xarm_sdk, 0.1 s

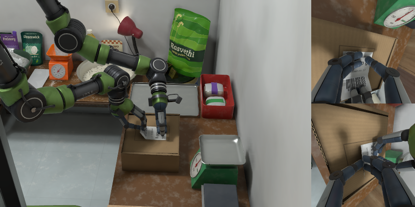R 485 61 120, 62 -3 -79, 78 -5 62, 0, tips 0 -6 144, 12 6 146, -12 6 146. L 564 51 106, 8 -39 -92, 2 -92 39, 5, tips 0 13 146, 12 -10 145, -12 -9 145. Base. Camera 517 -1112 1098, 2 80 -60, 100 -2 0
right.set_servo_cartesian([484.7, 60.6, 120.0, 141.8, -0.2, 86.8])
right.set_gripper_position(0)
right.move_thumb(0.0, -6.1, 143.9)
right.move_index(11.5, 5.8, 145.7)
right.move_middle(-11.5, 5.6, 145.7)
left.set_servo_cartesian([564.4, 50.6, 106.4, 157.1, -3.7, 2.7])
left.set_gripper_position(34)
left.move_thumb(0.0, 12.8, 145.7)
left.move_index(11.5, -9.6, 145.4)
left.move_middle(-11.5, -8.9, 145.0)
base.move(0.0, 0.0, 0.0)

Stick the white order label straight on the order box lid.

right.set_servo_cartesian([485.0, 60.8, 120.1, 141.8, -0.2, 86.7])
right.move_thumb(0.0, 11.8, 134.1)
right.move_index(11.5, -9.1, 138.6)
right.move_middle(-11.5, -9.1, 138.7)
left.set_servo_cartesian([546.4, 51.4, 98.7, 157.1, -3.5, 2.7])
left.set_gripper_position(54)
left.move_thumb(0.0, 13.1, 145.8)
left.move_index(11.5, -12.1, 146.5)
left.move_middle(-11.5, -12.6, 146.7)
base.move(0.0, 0.1, 0.0)
